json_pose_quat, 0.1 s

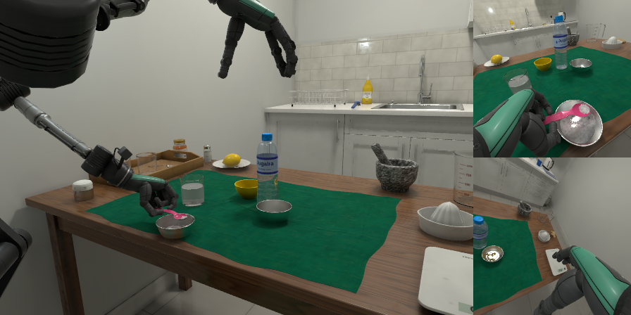R 551 64 390, 0 0 -100, 100 0 0, 96, tips 15 -12 123, 21 106 124, 4 106 125, -13 107 122, -28 104 102. L 368 300 36, 34 -36 -87, -79 -61 -5, 4, tips 17 -33 106, 18 -60 108, 7 -44 71, -10 -41 63, -21 -40 57. Camera 387 -527 371, 20 95 -23, 98 -21 -3
{"right": {"position": [0.551, 0.064, 0.390], "rotation": [0.001, -0.707, -0.707, 0.001], "gripper": 0.096, "thumb": [0.015, -0.012, 0.123], "index": [0.021, 0.106, 0.124], "middle": [0.004, 0.106, 0.125], "ring": [-0.013, 0.107, 0.122], "little": [-0.028, 0.104, 0.102]}, "left": {"position": [0.368, 0.300, 0.036], "rotation": [0.088, 0.865, -0.430, 0.242], "gripper": 0.004, "thumb": [0.017, -0.033, 0.106], "index": [0.018, -0.060, 0.108], "middle": [0.007, -0.044, 0.071], "ring": [-0.010, -0.041, 0.063], "little": [-0.021, -0.040, 0.057]}}

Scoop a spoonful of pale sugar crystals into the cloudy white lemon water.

{"left": {"position": [0.370, 0.308, 0.056], "gripper": 0.002, "thumb": [0.017, -0.034, 0.106], "index": [0.019, -0.057, 0.107], "little": [-0.021, -0.040, 0.056]}}
